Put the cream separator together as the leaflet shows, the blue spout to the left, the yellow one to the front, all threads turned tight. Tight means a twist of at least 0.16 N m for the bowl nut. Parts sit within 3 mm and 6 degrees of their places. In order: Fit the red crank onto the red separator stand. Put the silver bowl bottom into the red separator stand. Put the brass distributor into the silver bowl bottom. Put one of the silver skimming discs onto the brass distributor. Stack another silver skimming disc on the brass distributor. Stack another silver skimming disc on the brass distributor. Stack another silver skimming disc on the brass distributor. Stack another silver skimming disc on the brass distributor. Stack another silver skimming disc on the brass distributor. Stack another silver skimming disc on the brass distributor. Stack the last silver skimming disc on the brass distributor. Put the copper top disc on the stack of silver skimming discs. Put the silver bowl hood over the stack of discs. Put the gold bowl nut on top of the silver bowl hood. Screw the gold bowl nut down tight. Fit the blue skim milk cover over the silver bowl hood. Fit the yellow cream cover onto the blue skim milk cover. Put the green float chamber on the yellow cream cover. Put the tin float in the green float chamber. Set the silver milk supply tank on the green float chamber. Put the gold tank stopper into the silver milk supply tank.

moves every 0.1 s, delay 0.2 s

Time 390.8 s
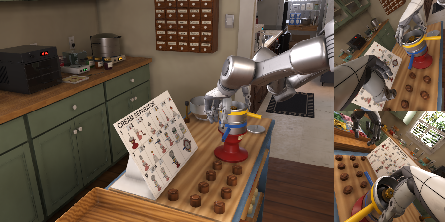C521 R566614544494600497401494485104t509492633i526621631m506621633r488617628e636613607 L541605489500600500543500409039t514477634i526421636m507421635r489457571e588527389

R500505499
hold
hold
R500502498t502512502i499497501m500494501r501495501
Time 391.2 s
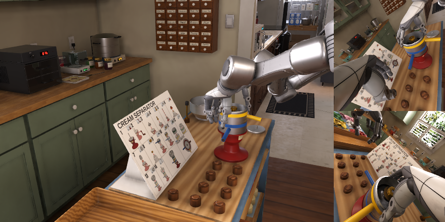C521 R566616544494600497401494485104t509492633i526621631m506621633r488617628e638615607 L541605489499600500543500409039t514477634i526421636m507421635r489457571e588527389

Rt501504501i500499500m500498500r500498500
Rt500499500i500501500m500501500r500501500
Rm500501500r500501500
Rt500500499i500501499m500501499r500501499
R501499498t500500499i500501499m500501499r500501499
